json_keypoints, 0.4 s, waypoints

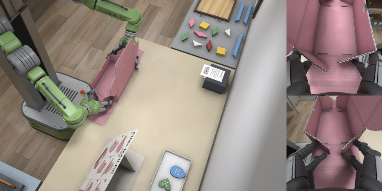R 525 -158 35, -1 79 -62, 100 1 0, 95, tips 18 -52 147, 18 59 148, -18 30 145, -18 -30 145. L 527 105 26, 1 -64 -77, -100 -2 0, 126, tips 18 91 138, 18 -88 140, -18 -61 144, -18 57 144. Base. Camera 971 -721 1179, -19 50 -85, 92 39 2
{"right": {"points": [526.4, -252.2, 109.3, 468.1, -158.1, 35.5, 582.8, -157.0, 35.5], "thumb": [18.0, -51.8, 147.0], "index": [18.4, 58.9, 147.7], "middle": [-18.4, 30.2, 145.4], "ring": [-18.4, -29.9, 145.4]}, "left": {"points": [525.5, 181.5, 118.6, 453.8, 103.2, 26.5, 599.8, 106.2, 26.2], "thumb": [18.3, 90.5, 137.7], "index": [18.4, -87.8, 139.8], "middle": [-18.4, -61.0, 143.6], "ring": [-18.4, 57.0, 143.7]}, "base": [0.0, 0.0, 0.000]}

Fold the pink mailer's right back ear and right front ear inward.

{"right": {"points": [527.7, -241.0, 108.1, 482.0, -146.9, 34.3, 571.3, -146.0, 34.2], "thumb": [18.0, -39.7, 146.4], "index": [18.4, 44.2, 147.3], "middle": [-18.4, 21.8, 144.8], "ring": [-18.4, -21.4, 144.8]}, "left": {"points": [524.0, 179.3, 108.4, 451.0, 100.7, 17.7, 597.0, 103.6, 15.3], "thumb": [18.4, 90.2, 137.9], "index": [18.4, -86.6, 140.6], "middle": [-18.4, -65.5, 143.8], "ring": [-18.4, 54.3, 144.8]}, "base": [0.0, 0.1, 0.000]}
